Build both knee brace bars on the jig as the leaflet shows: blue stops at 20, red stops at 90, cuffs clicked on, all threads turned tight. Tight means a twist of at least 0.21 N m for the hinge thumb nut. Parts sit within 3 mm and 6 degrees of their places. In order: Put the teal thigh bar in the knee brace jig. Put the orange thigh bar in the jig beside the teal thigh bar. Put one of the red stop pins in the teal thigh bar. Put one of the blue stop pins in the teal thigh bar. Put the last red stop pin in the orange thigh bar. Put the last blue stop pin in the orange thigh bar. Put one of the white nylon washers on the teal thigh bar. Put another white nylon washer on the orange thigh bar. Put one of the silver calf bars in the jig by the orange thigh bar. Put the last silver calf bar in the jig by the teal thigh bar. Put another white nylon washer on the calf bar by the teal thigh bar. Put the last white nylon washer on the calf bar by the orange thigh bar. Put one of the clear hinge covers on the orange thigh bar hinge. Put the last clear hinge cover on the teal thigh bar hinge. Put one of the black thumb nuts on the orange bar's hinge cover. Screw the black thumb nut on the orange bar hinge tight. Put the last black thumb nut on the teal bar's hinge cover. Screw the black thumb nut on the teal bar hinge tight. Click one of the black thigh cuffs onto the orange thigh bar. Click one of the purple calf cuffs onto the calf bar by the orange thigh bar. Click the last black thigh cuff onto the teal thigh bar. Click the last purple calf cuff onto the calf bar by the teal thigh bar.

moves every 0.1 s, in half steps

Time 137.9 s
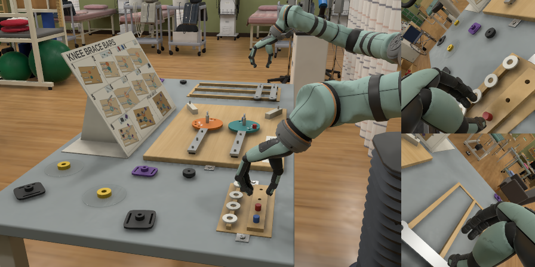C522 R561575619500600500402500522034t512516604i518562605m503563605e652555631 L532591414500600500598500479024t513479604i520442606m505442605e616526373

L503532495
L503534497
L502528499
L502514501
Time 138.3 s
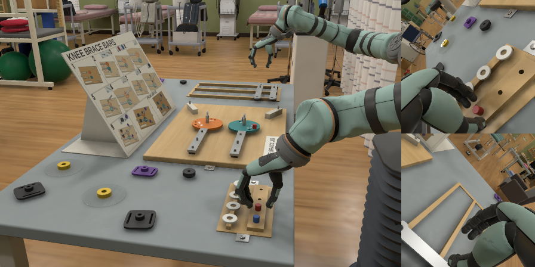C522 R561575619500600500402500522034t512516604i518562605m503563605e652555631 L532598414500600500598500479024t513479604i520442606m505442605e615528373

hold
hold
Lt500497500i500505499m500503500
Lt500495500i500507499m500505500
Lm500505500
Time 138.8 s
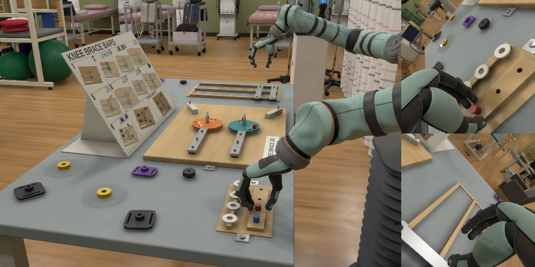C522 R561575619500600500402500522034t512516604i518562605m503563605e652555631 L532599414500600500598500479021t513477604i520444605m505443605e614528373

Lt500496500i500505500m500506500
Lt500496500i500504500m500506500
Lt500496500i500504500m500506500
Lt500496500i500505500m500506500
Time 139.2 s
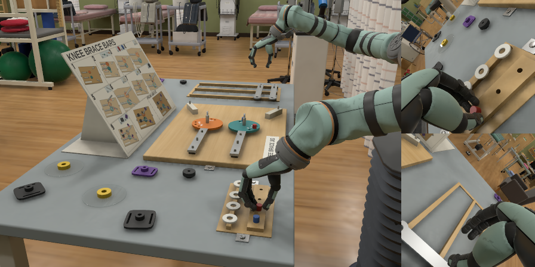C522 R561575619500600500402500522034t512516604i518562605m503563605e652555631 L532599414500600500598500479008t513472604i520451605m505451606e614528373

Lt500499500i500505500m500501499
Lt500497499i500501499m500502498
Lt501493498i499502499m500504498
L502494499t501494498i499500499m500503499
